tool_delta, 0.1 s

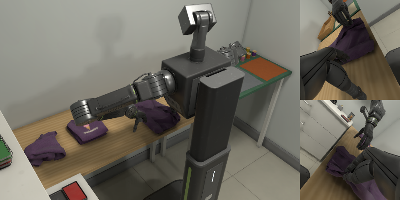R 181 1122 1419, -19 97 -13, -82 -23 -52, 0, tips 12 30 105, 15 42 105, 2 41 106, -11 38 102, -24 40 92. L -17 1122 1296, 0 100 0, -56 0 -83, 81, tips 13 11 103, 18 -89 104, 4 -90 105, -10 -90 102, -24 -88 86. Base. Camera 1181, 2 59 81, 100 -3 0

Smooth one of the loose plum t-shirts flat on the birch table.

R500516498523500500501t503522491i502486494m502493496r500500500l500500500 L500500500t500500500i499500500m500500500r500500500l500500500 B500500500
